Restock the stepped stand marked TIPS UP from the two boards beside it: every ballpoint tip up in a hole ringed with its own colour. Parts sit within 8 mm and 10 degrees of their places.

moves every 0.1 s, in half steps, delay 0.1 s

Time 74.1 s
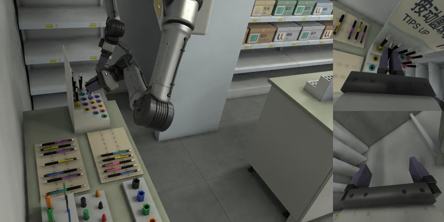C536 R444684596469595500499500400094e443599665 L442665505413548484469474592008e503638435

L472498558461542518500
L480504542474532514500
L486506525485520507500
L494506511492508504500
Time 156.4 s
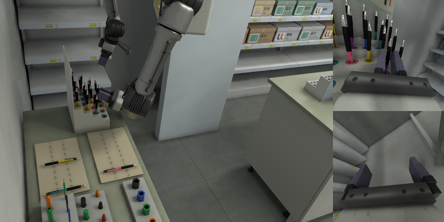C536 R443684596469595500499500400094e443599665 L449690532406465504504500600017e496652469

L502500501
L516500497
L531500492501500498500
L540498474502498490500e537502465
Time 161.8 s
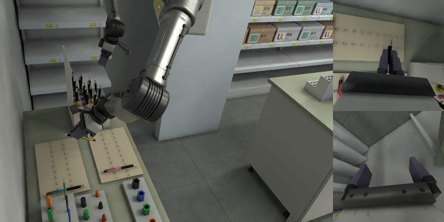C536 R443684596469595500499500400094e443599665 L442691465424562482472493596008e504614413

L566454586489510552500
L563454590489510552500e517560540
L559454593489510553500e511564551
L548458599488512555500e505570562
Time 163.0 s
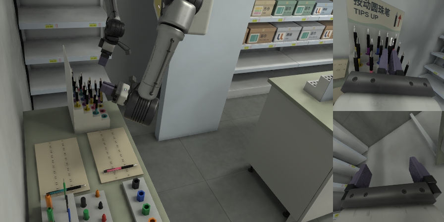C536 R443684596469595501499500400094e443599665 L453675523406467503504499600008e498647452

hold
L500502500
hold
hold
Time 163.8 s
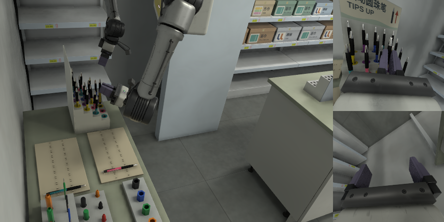C536 R443684596469595500499500400094e443599665 L453679524406466504504500600008e498648454

L498542499
L498544499
L500538500
L500526500
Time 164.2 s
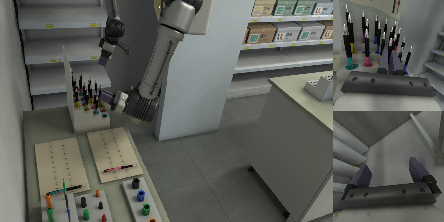C536 R443684596469595500499500400094e443599665 L452688524406466504505500600008e500650459

L500514500
hold
hold
hold
L500500500500500500510
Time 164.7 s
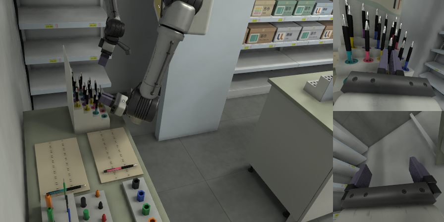C536 R443684596469595500499500400094e443599665 L453690524406466504504500600008e500651461

L500500500500500500509
hold
hold
hold
hold
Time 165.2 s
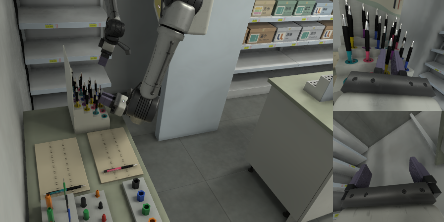C536 R443684596469595500499500400094e443599665 L453690524406466504504500600017e500651461

L507500498
L523500496503500499500e504500495
L534500489510498497500e519502490
L532500476520494492500e542504486
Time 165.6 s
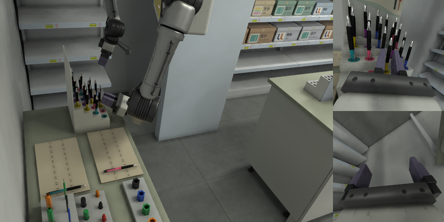C536 R443684596469595500499500400094e443599665 L456690523406466503504498600017e501651461

L529502457535488485500e551500477
L524502441552482481500e559498469
L518504430566480478500e563494462
L517506425573478476500
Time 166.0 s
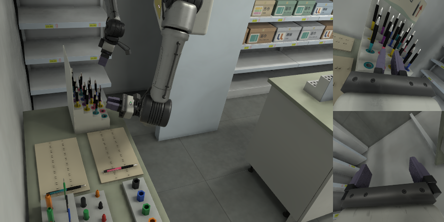C536 R443684596469595500499500400094e443599665 L462691511403483482490462592017e515651453

L515508425573476476500
L516510427573476476500
L520514429575474477500
L522516429574472479500
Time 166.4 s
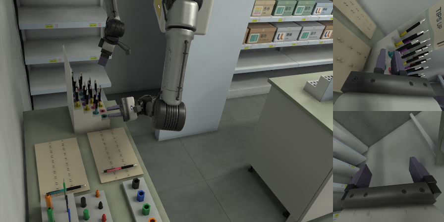C536 R443684596469595500499500400094e443599665 L465693495408516464465424555017e524646442

L523516432573472482500e526460441
L524518434574470485500e524454441
L526518435575466487500e527452444
L528516436572460491500e528450447
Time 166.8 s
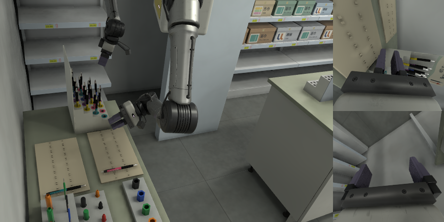C536 R443684596469595500499500400094e443599665 L471697481421548462449414498017e530636430

L528514438570456494500e525448450
L527514440568454495500
L528514442565450497500
L528512442563444498500
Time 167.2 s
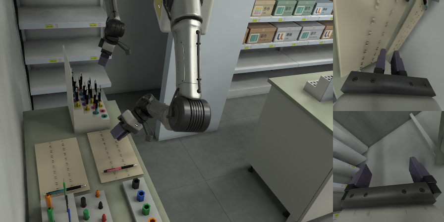C536 R443684596469595500499500400094e443599665 L477700467435569467457432441017e535625420

L530510443559440496500
L530510443556436493500
L529508445553434490500
L530508447551432489500
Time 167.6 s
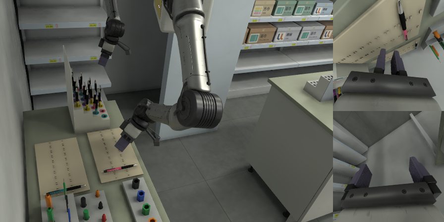C536 R444684596469595500499500400094e443599665 L482702457451583473487462408017e539616414

L529510451546436491500e499448470
L524512458541444494500
L518514470532458495500
L513516481520472497500
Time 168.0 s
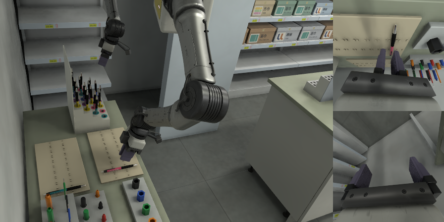C536 R443684596469595500499500400094e443599665 L488704447466593483529493405017e539606408

L505514491511486500500
L503508497504494500500
hold
L500500500
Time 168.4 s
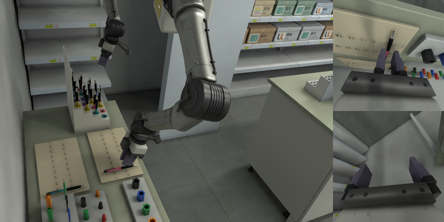C536 R443684596469595500499500400094e443599665 L489706445468594487539500408017e539604407

hold
L500508500
L500524500500502500500
L500532500
L499528502
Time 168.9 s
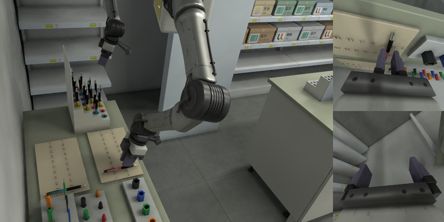C536 R443684596469595500499500400094e443599665 L489710445468594487538500407017e540607409

L500518500
hold
hold
hold
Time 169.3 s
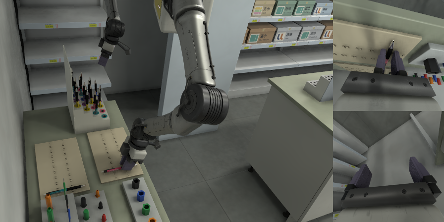C536 R443684596469595500499500400094e443599665 L489713445468594487538500407017e540609410

L500500500500500500483
hold
hold
hold
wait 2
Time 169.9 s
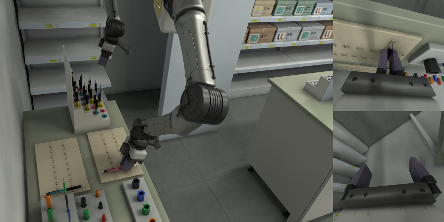C536 R443684596469595500499500400094e443599665 L489713445468594487538500407009e540609410

L500492500
L499476502498502499500
L498464506496508499500
L494458511490520498500
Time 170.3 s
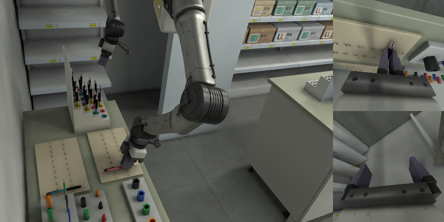C536 R444684596469595500499500400094e443599665 L489711445468594487537500407008e540607409

L490460522483536500500
L485466535474554501500
L481470546468566501500
L479472552465572502500
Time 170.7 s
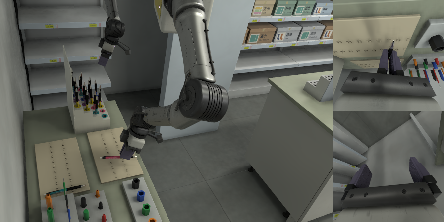C536 R443684596469595500499500400094e443599665 L487701451464592483505484401008e538606408

L476474553463574503500
L476474553459574502500
L477472556457572501500e477532515
L476472557455570500500
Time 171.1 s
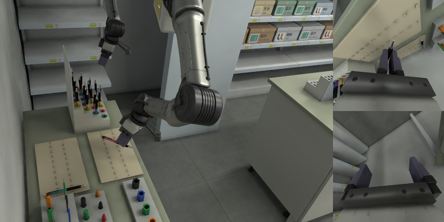C536 R444684596469595500499500400094e443599665 L482696461454587481461461417008e536611410

L475472557453568500500
L476472557449566500500
L475472555446564501500
L475470557445562503500
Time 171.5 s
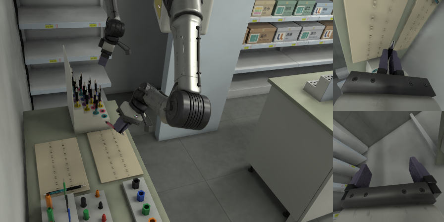C536 R443684596469595500499500400094e443599665 L477690473443579478429439464008e530619415

L472470558445560505500
L469472559442560506500e458540533
L469474559440558507500
L468474558439556509500
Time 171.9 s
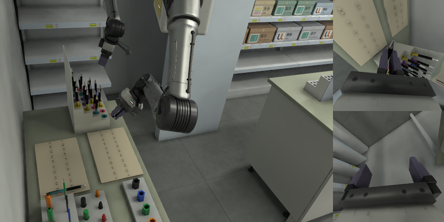C536 R444684596469595500499500400094e443599665 L471684486430567476428435525008e523628421

L469478561441556510500
L468480563441556508500
L466482562441556510500
L467486560440558512500e442510525
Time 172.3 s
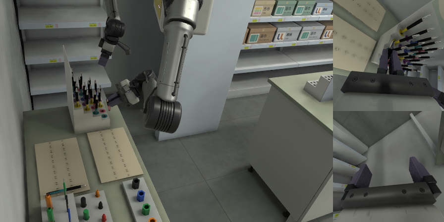C536 R444684596469595500499500400094e443599665 L464679499417552481454454576008e514635429

L470490557444554513500e443504521
L473494550452548514500e453500517
L481500540465536513500e465500513
L488506526477524511500
